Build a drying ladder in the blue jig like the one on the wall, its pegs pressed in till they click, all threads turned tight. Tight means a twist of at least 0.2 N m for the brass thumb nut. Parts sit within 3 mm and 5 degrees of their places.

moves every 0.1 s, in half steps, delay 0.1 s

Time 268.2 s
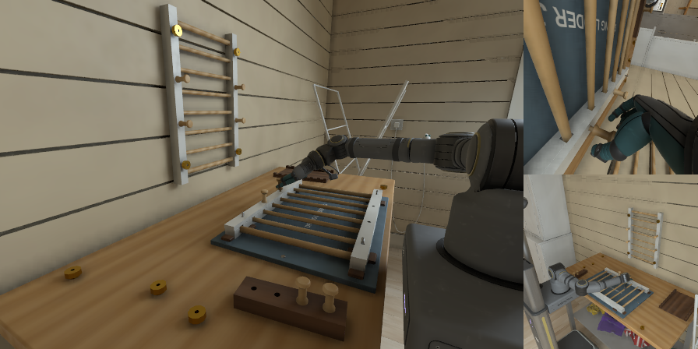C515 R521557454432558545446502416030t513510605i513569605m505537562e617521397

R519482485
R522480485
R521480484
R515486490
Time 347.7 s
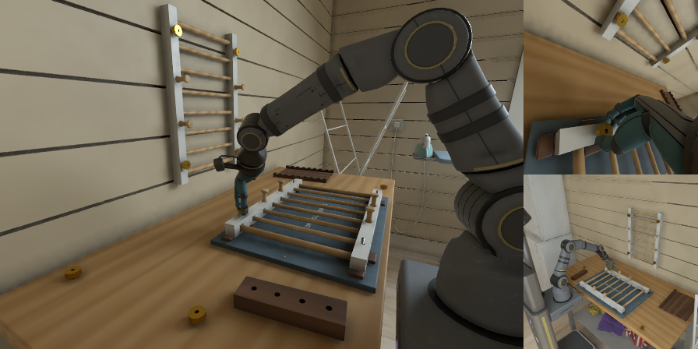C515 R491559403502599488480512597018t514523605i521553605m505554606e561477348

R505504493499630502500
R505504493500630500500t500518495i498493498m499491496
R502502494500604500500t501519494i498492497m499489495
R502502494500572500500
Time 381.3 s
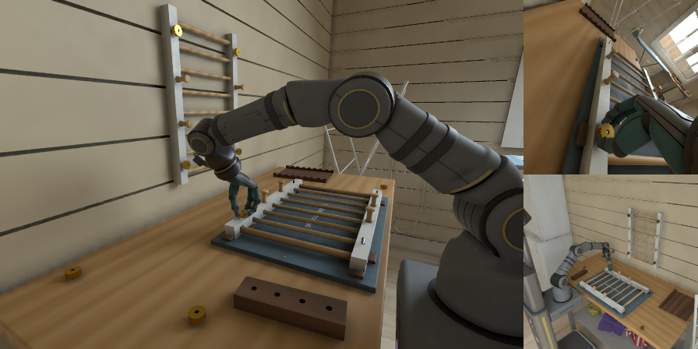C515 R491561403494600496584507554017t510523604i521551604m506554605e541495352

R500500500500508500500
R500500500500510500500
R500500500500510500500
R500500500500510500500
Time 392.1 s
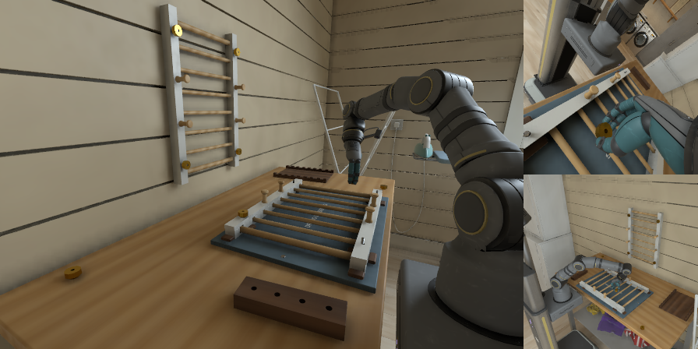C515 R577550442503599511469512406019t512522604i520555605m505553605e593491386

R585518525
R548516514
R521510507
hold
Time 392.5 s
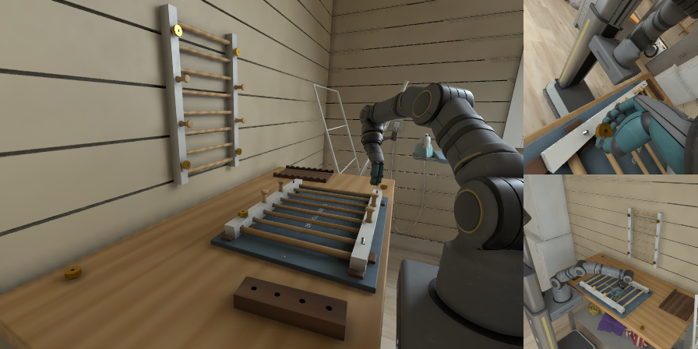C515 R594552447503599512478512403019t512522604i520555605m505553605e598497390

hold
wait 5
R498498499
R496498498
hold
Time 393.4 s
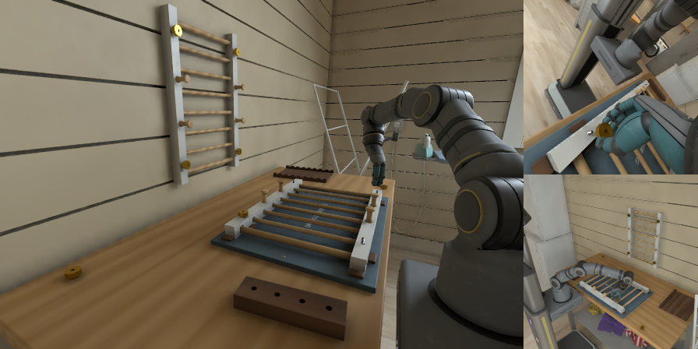C515 R595553448503599512478513403019t512522604i520555605m505553605e598497390

hold
hold
hold
R504500502497500501500t500508498
R508502501495500502500
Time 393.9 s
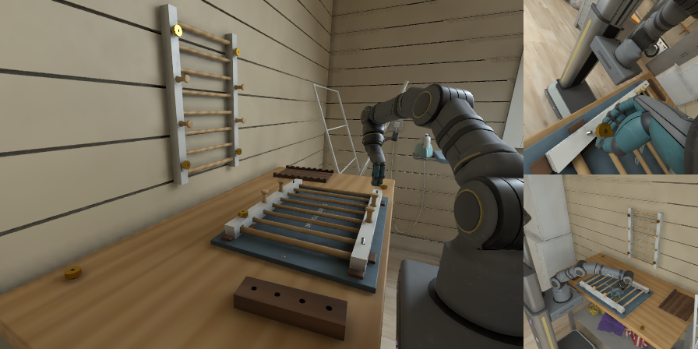C515 R594553448503599512478513403019t512522604i520555605m505553605e598497390

R512502503495500502500
R510502502495498502500
R506502502
R502504501
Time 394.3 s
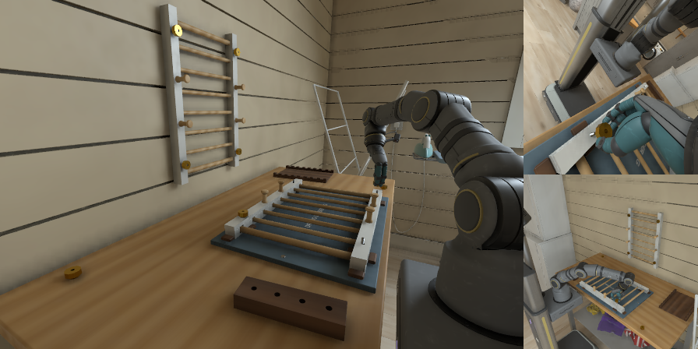C515 R596553448502600509478509403019t512521604i520555605m505553605e598499392

R500508500
R500510500
R498512499
R498510499
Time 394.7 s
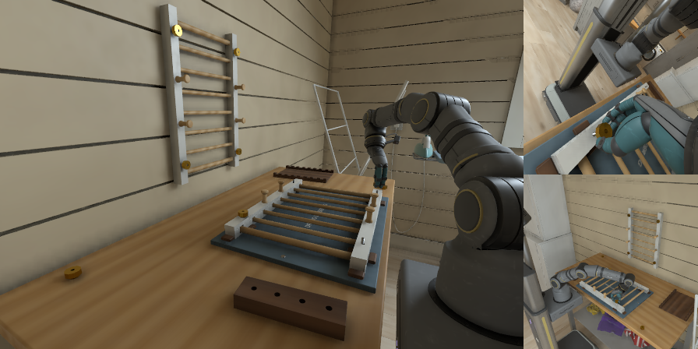C515 R597555448502600509479509403019t512521604i520555605m505553605e599500393

R498510499
R500508500
R500510500
R498510499
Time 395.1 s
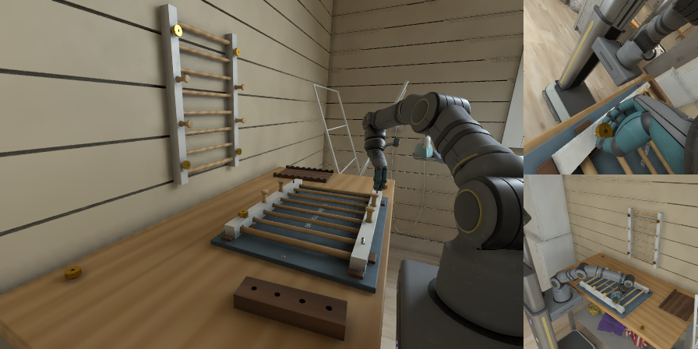C515 R597557448502600509479509403019t512521604i520555605m505553605e599500393

R498510499
R498508499
R500508500
R500506500
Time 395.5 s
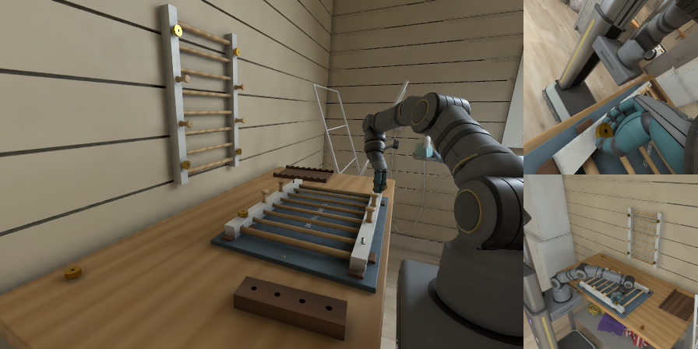C515 R597559448502600509479509403019t512521604i520555605m505553605e599501393

hold
hold
R497500501500536500500t500510498i499494498
R495500502500574500500t500516496i499491497m500491496
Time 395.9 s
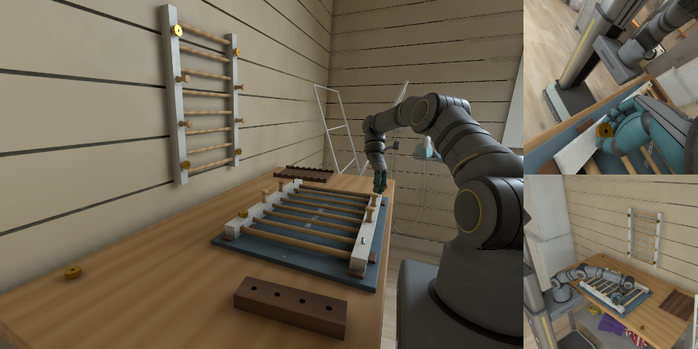C515 R597559448502600509478509403019t512522604i520555605m505553605e599501393

R497500503500608500500t501518495i499490497m500490496
R497500503500620500500t502518495
R499500502500628500500t503518495
R501500503500630500500
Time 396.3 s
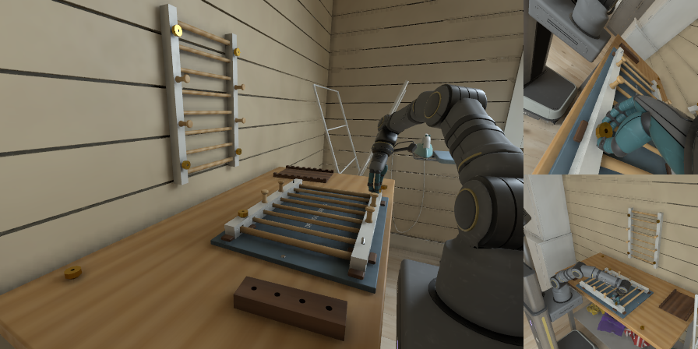C515 R596559448508600505416509446018t511522604i521553605m505552605e605494387

R503500503501630498500
R504500502501630498500
R504500502501630498500
R504500502498630499500
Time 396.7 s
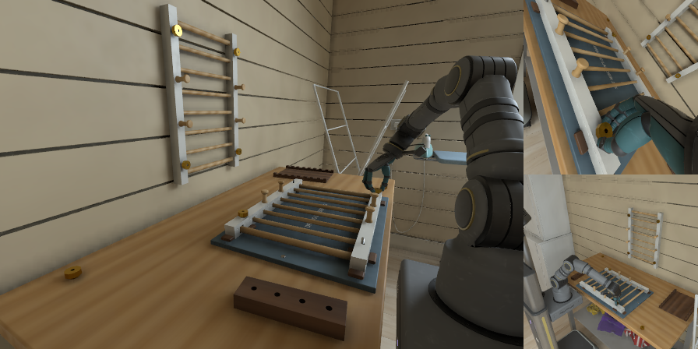C515 R597559449510600499402510516018t511523604i521553605m505552605e605485378

R503500503498628499500
R500498504498626499500
R500498504499618497500t504518495
R500498504499610497500
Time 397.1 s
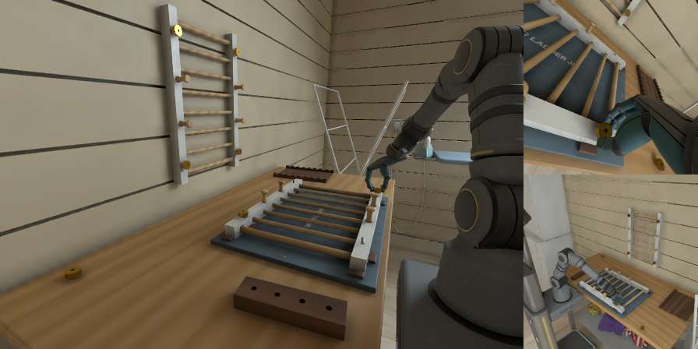C515 R597559449505599491444511582018t511522604i521553605m505552605e599476366

R500498504501600498500
R500498504500592500500
R503498503500588500500
R504498502498586499500
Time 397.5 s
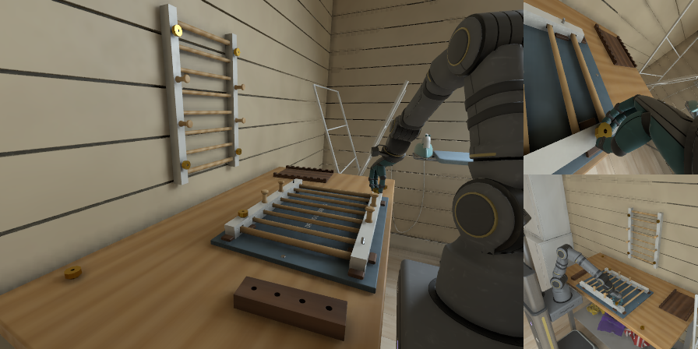C515 R597559449499599489504511599018t512522605i521553605m505551605e591473360

R504496500498588499500
R504496500498592499500t504520494
R501496498499602497500
R498498495499612497500
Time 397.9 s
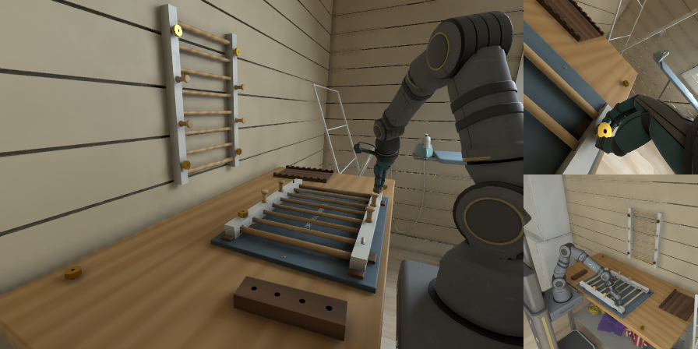C515 R598559449492599490556513582018t512521605i521553605m505551605e583473360

R496502494499622497500
R494504493498628499500
R493504495498630499500
R493504495498630499500
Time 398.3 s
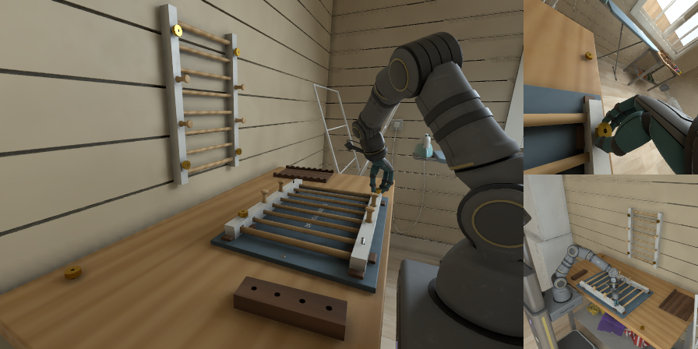C515 R597559448488599498597512519018t513522605i521553605m505551605e571480367

R493504495499630502500
R494504498499630502500
R496502498499630502500
R496502498499628502500
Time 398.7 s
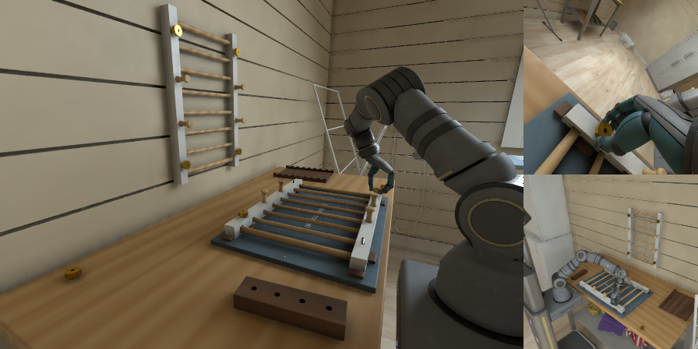C515 R597560448490599508579513441018t513522605i521554605m505551605e566491380

R497502501499620502500
R499502502499604502500
R499502502499568502500
hold
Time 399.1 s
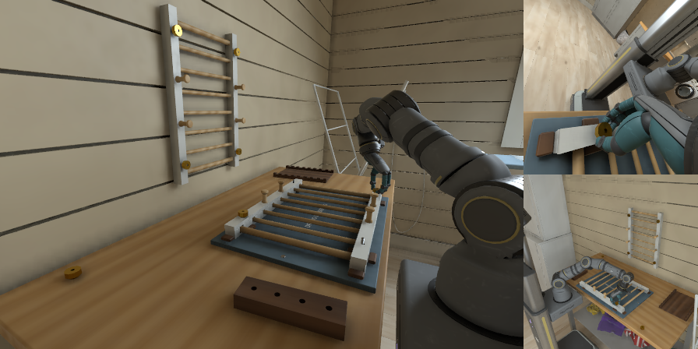C515 R596560448498599513520513403018t513522605i521554605m505551605e572501390

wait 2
Rt502515496i498493498m500494498
Rt500505499i499498499m500498499
R502502501499498502500t500499500i500501500m500501500
R502502501499490502500t500499500m500501500
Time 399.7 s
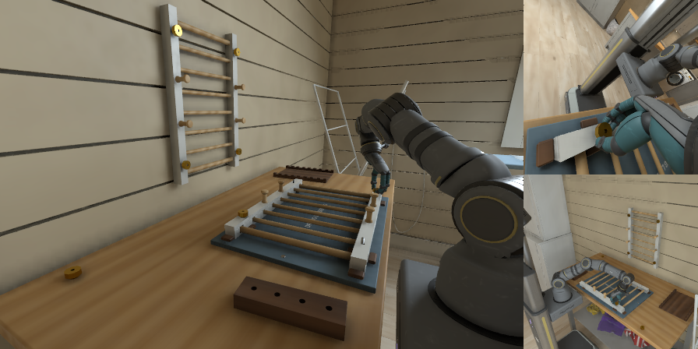C515 R597560448499599513513513402019t512521605i520554605m505552605e574502391

R502500501500460500500t500499500i500502500m500502500
R500498500502424501500t501498500i500503500m500502500
R500498500502392501500t501495500i500506500m500507500
R500500500500376500500t500494500i500508500m500511500
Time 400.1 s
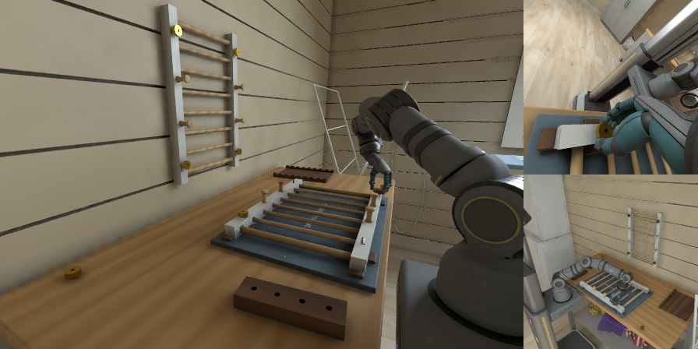C515 R597560448494599512542513410024t513519605i520557605m505555605e572500389

R500500500500368500500t500496500i500506500e476434433
R497500501500366500500t500499500m500505500
R497500503500366500500m500501500
R497500503501366498500m500499500
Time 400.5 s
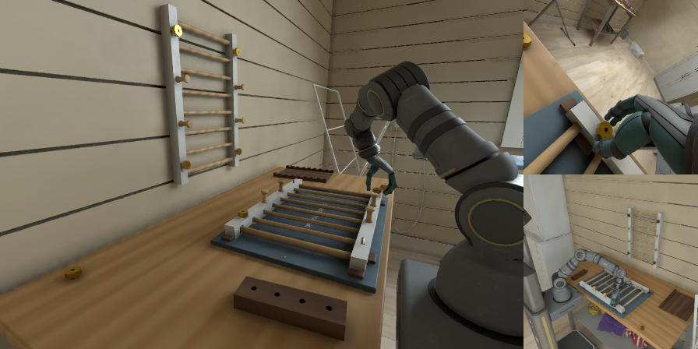C515 R597560448487599504595514472037t513515605i520564605m505565605e567489378

R498498504503366499500
R500496504502368501500
R501494507502370501500
R505492509500376500500
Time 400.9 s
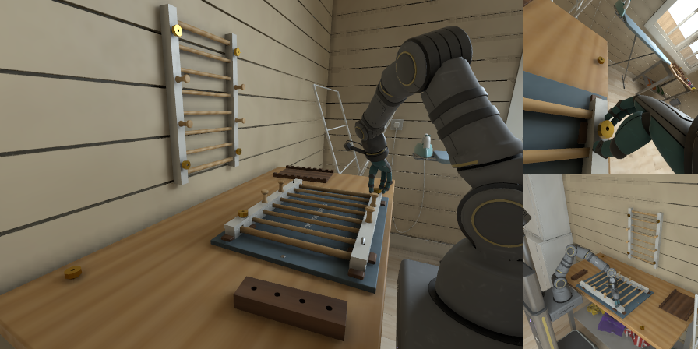C515 R596560448489599491578514561036t513515605i520564605m505564605e576476363

R503494508502384501500
R501496507502392501500
R498496506502400501500
R496498505500402500500
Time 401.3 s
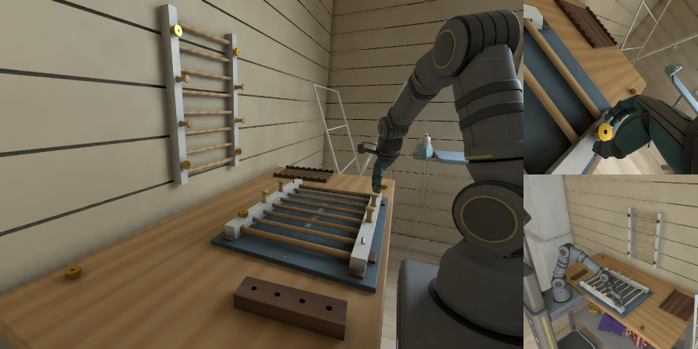C515 R597559449496599487526514596036t513515605i520564605m505564605e585473360

R492498503500398500500
R491500501499390502500
R494500498501380503500
R498502495501372503500
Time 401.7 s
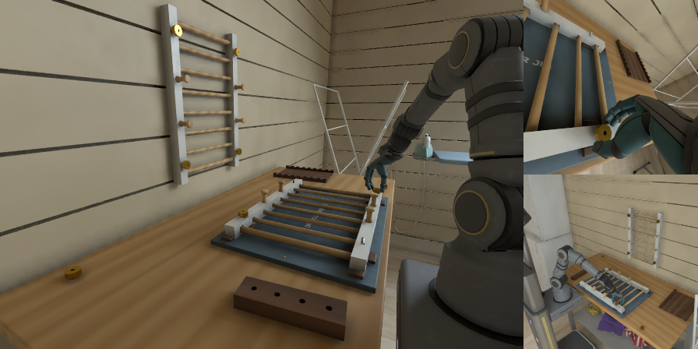C515 R596559449506599487462514592036t513515605i520564605m505564605e593473362

R501504494501366503500
R501504494499364502500
R502504496499366502500
R500502496500366500500
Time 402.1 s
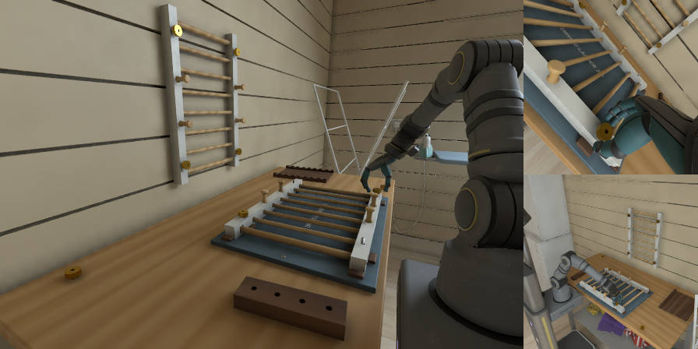C515 R597559448512599496406513532036t513515605i520564605m505564605e601479372

R499500497502366501500
R499500497500366500500
R498500499500366500500
R498500499500368500500
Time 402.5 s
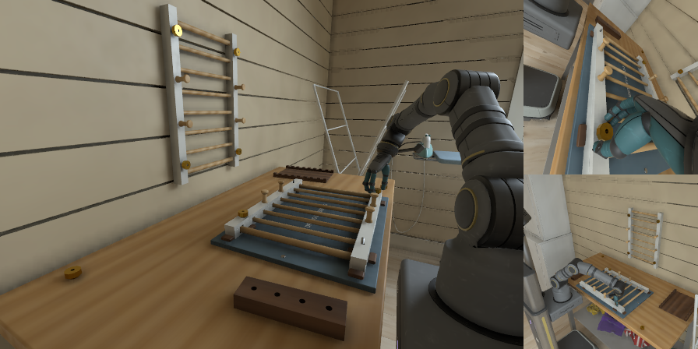C515 R597559448511599507414513450036t513515605i520564605m505564605e604490384

R496500498500378500500
R498502499498394499500
R498502499498432499500
R500500500500468500500
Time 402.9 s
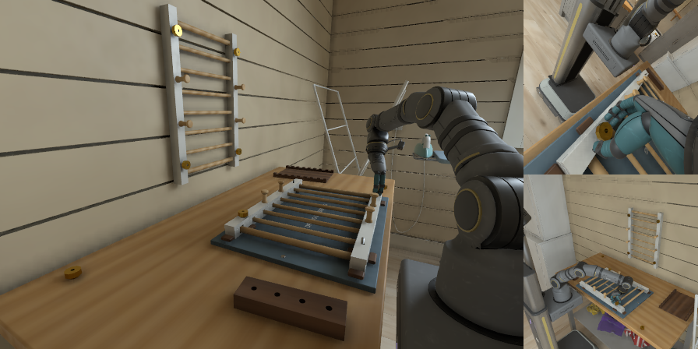C515 R597560448503599512471513405036t513515605i520564605m505564605e600498391

hold
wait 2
Rt500504500i500497500m500497500
R499498497499502497500t500506500i500495500m500495500
Rm500495500
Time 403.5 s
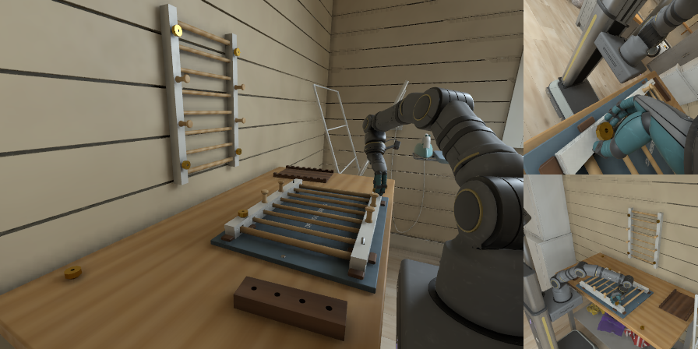C515 R597560448502599513478513403035t513516605i520563605m505563605e599498391

Rt500505500i500495500m500495500
R500500500500504500500t500501500i500495500m500495500
R500500500500512500500i500495500m500495500
R497500501500544500500i500495500m500495500
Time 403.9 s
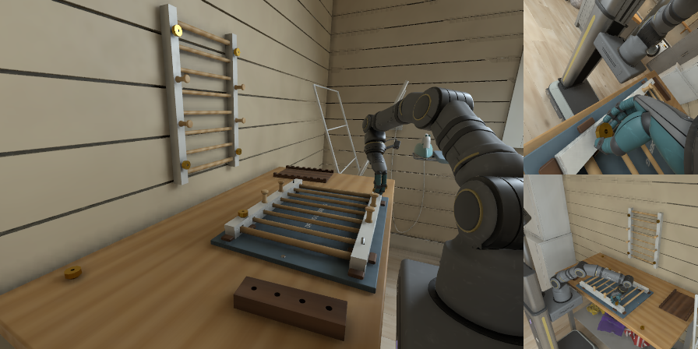C515 R597560448503599512477513403024t513520605i520557605m505557605e599498391

R497498501500578500500i500495500m500499500
R497498501502608501500t500503499i499500500m500498499
R499498502503626499500t501510498i499497499m500495498
R498498504500634500500t501517495i498494497m500491496
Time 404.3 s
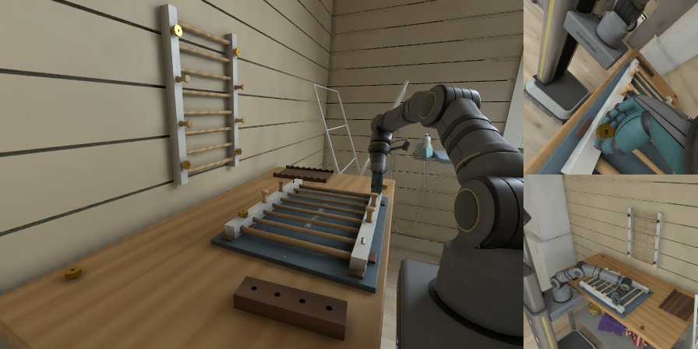C515 R597560448508599510440513421022t513520605i521554606m505556606e602496389

R501500503500636500500t502520494i498491497m500489495
R501500503500636500500
R502498501501636498500
R501498503501636498500m499489496
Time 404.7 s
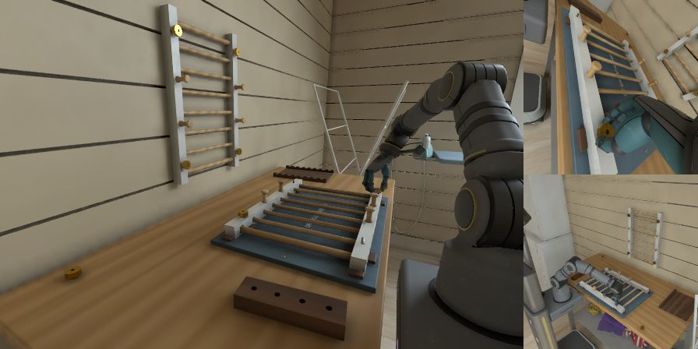C515 R597560448513599500401513494019t513523604i520553605m506555605e604486379

R501498503501636498500
R500496504501634498500
R500496504503626499500
R500494504503596499500
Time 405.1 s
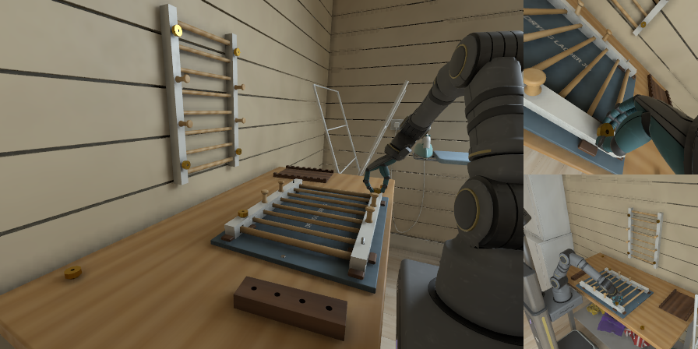C515 R597560448509599489432514571019t513523604i520554605m505555605e598476367

R498494504502564501500
R498496504500542500500
R498496504500536500500
R499496502501534498500
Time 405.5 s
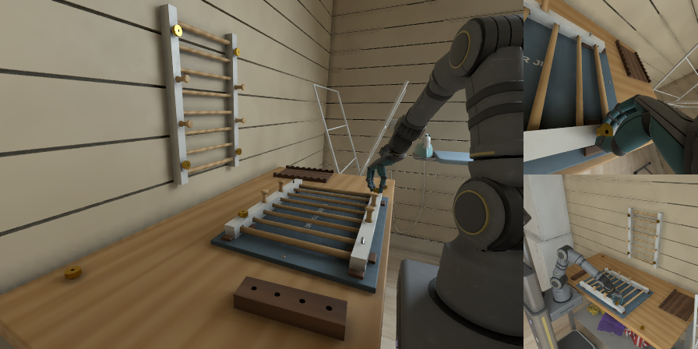C515 R597559449503599487474513596019t514522604i520553605m505555605e593473362

R501496503501538498500
R504498502498556499500
R504498502498572499500
R504496502500568500500t500518494
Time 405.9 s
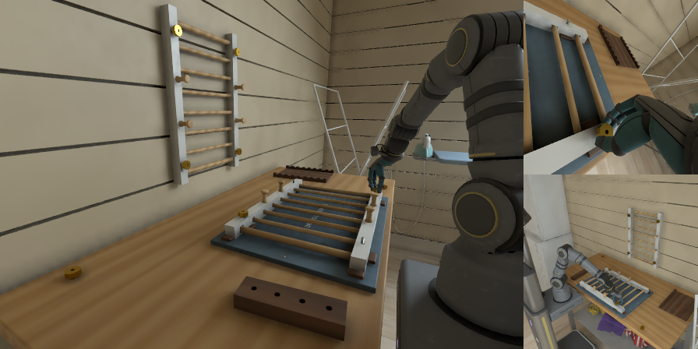C515 R597559449500599487500513599019t514522604i520553605m505555605e590473360

R504496502501552498500
R504496502500538500500
R504496502500532500500
R502496501500532500500
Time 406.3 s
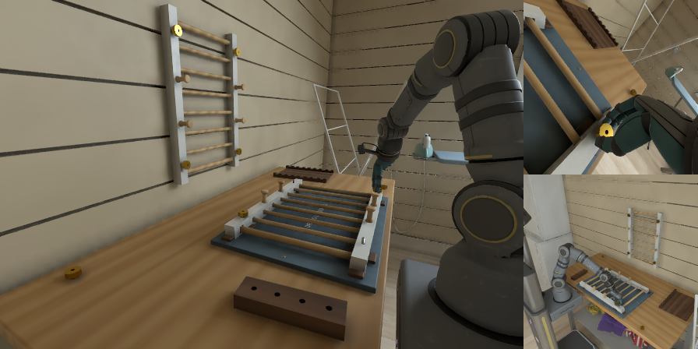C515 R597559449496599487535513593019t514522604i520553605m505554605e585473360

R503496499500538500500
R501496498500564500500
R500498496500594500500
R496502494498618499500
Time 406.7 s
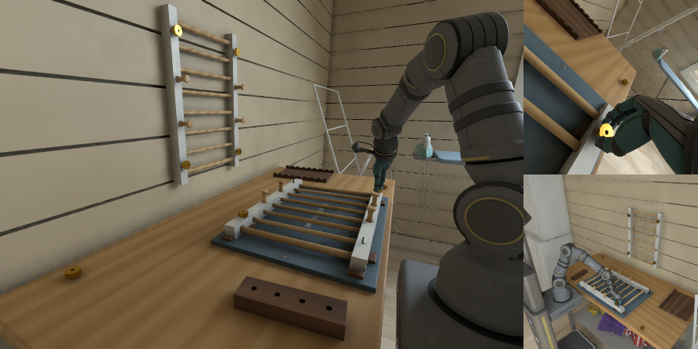C515 R597559449492599489558513581019t513522604i520553605m505554605e581474361

R492504492501630498500e439544550
R492506492501634498500
R492506492501636498500
R494504493500636500500t499517495i499491497
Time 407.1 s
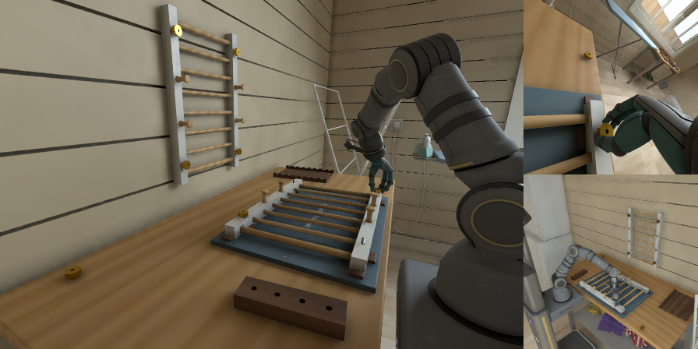C515 R597559448488599498598512516019t513523604i520554605m505555606e570481369

R494502493499636502500
R496500494499636502500
R497500497499634502500
R497500497499626502500
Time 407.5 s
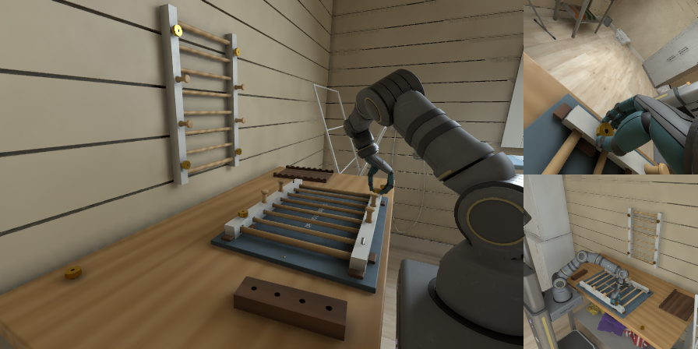C515 R597560448491599509576512436019t513523604i521554605m505554605e567494383

R498500499499610502500
R498498499499572502500t499512497i499495499m500492497
hold
R498498499502508501500t501512497
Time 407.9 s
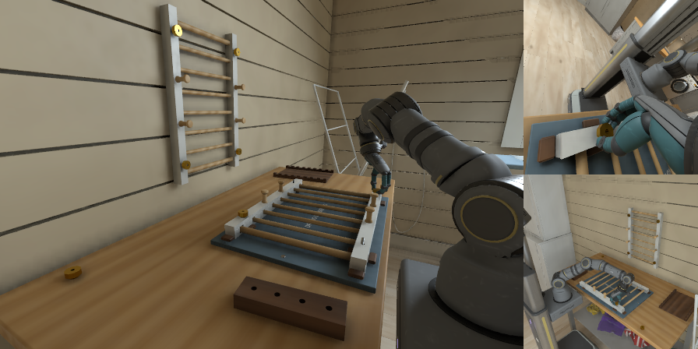C515 R597560448499599512516512402019t512522604i521553605m505554605e574502391

R498500499t501514496i498494498m500491496
Rt502517495i498493498
Rt501513496i498495498m500492497
Rt500504499i500498499m500498499
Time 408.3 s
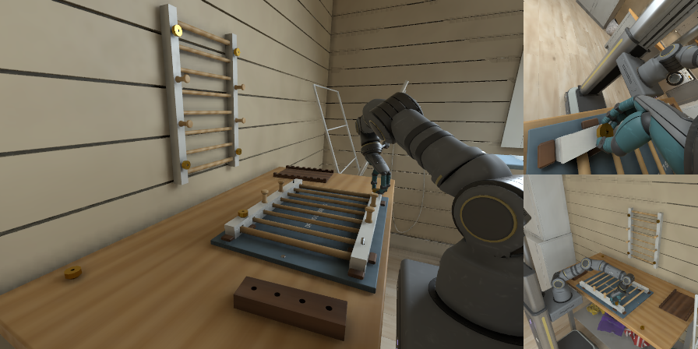C515 R597560448499599513513513402019t512522604i521553605m505554605e575502391

R497498501500498500500t500499500i500501500m500501500
Rt500499500i500501500m500501500
R498498499500490500500t500498500i500502500m500502500
R500498500500460500500t500497500i500502500m500502500
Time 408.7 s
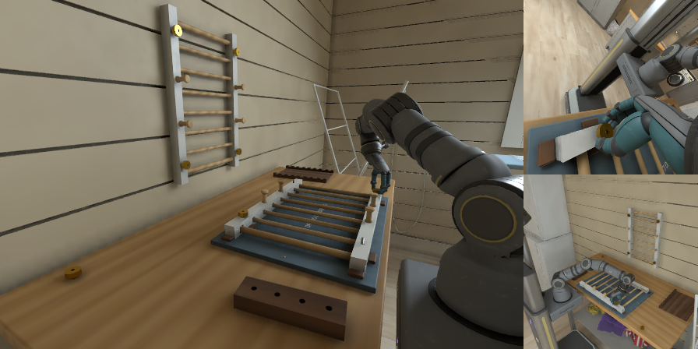C515 R597560448499599513514513402022t512520604i521555605m505556606e575502391

R500498500500424500500t500495500i500507500m500506500
R498498499500394500500t500495500i499508500m500507500
R498498499500376500500t501497500
R498500499500368500500m500502500
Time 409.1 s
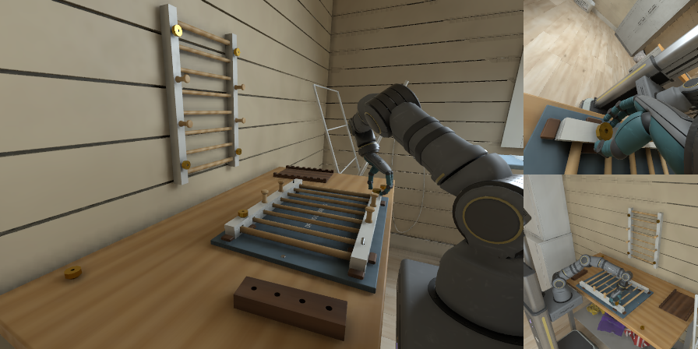C515 R597560448492599511559513420034t512516604i521562605m505563606e570498387

R497500501500366500500
R497500503500366500500
R497498503500366500500
R497498503500366500500
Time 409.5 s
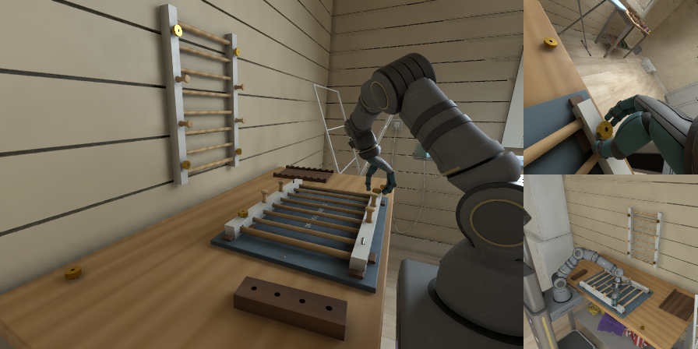C515 R596560448487599501599513492036t512515604i520564605m505564606e567486375

R499496502500366500500
R502494505500370500500
R504494506502374501500
R504494506502384501500
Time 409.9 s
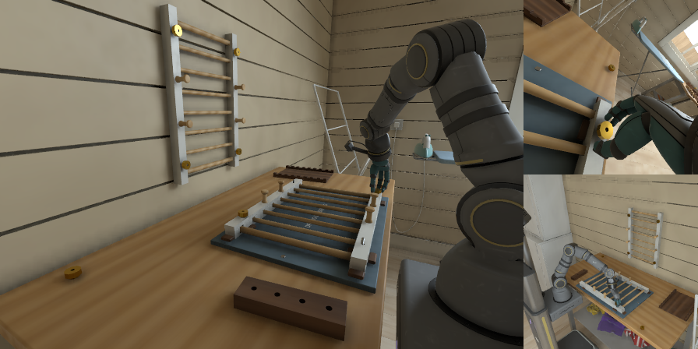C515 R596559448491599490571514569036t513515604i520564605m505564606e576476363

R502496505502392501500
R498498506500400500500
R496498505500404500500
R494498504500400500500
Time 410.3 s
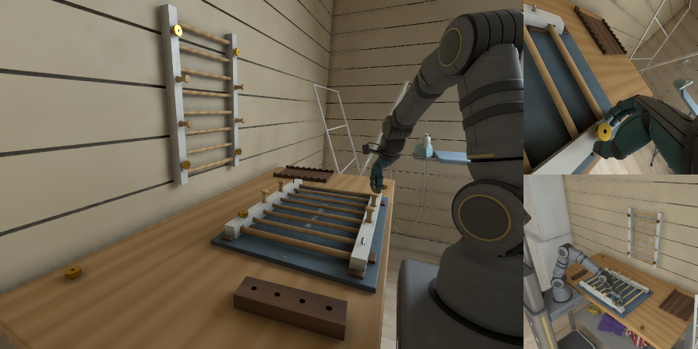C515 R597559449499599486511514598036t513515604i520564605m505564606e587473360

R493498501499392502500
R494502498499380502500
R498504495499370502500
R501504494501366503500
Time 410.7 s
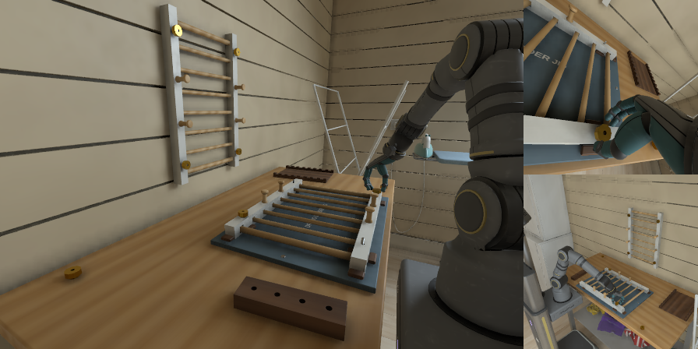C515 R596559449508599488445514583036t513515604i520564605m505564606e595474364

R502504494499364502500
R502502494499364502500
R502502496499366502500
R499500497499366502500
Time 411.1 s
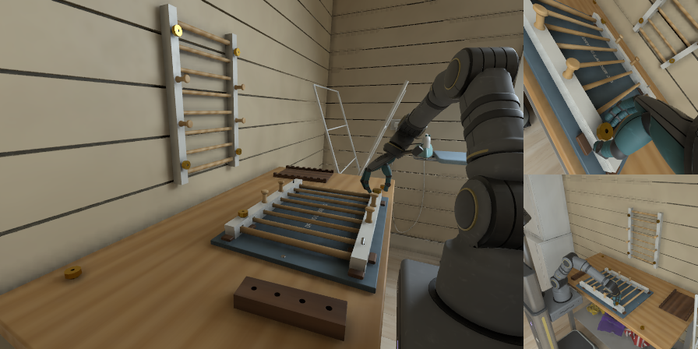C515 R597559448513599498402514512036t513515604i520564605m505564606e602482375

R499500497500366500500
R498500499500366500500
R496500498500368500500
R498502499498378499500
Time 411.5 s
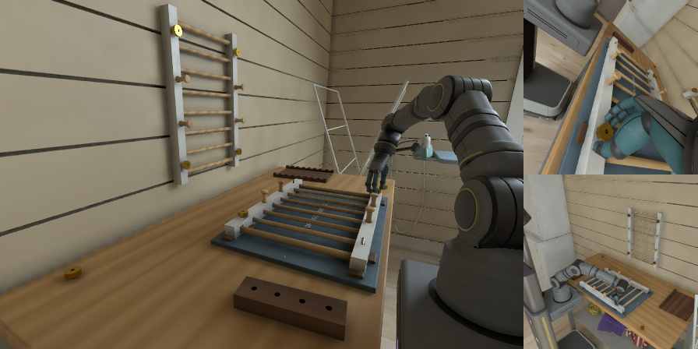C515 R597559448510599509427513433036t513515604i520564605m505564606e603492386

R498502499498394499500
R498502499498432499500
R498500499500468500500
hold
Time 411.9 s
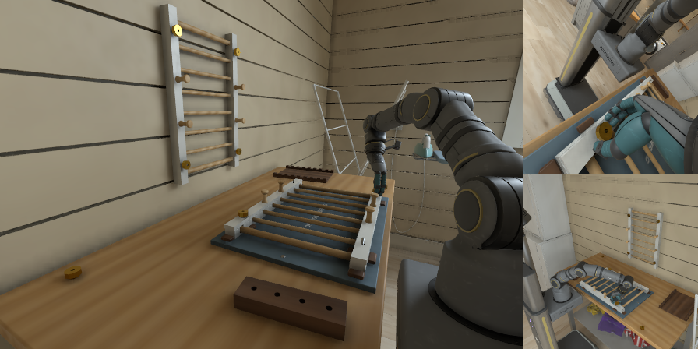C515 R597560448503599512477513403036t513515604i520564605m505564606e599498391

hold
hold
R500500500t500505500i500495500m500494500
hold
R500500500501502498500t500505500m500494499
